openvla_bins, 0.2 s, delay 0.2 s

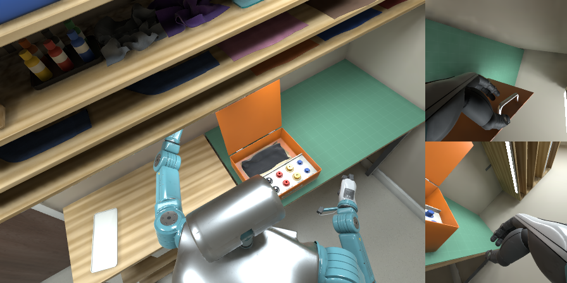R 556 182 1014, 37 -2 93, 25 -96 -12, 21, tips 15 29 124, 21 65 126, 4 65 125. L 97 -187 1074, 90 -10 -43, -44 -17 -88, 47, tips 15 -16 124, 21 -78 126, 4 -78 126. Base. Camera 1178, -16 -54 -83

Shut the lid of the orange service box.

128 128 128 128 128 128 58 128 128 128 128 128 128 128 128 128 131 127 128 128 128 128 125 128 128 128 128 128 128 128 128 128 128 128 128
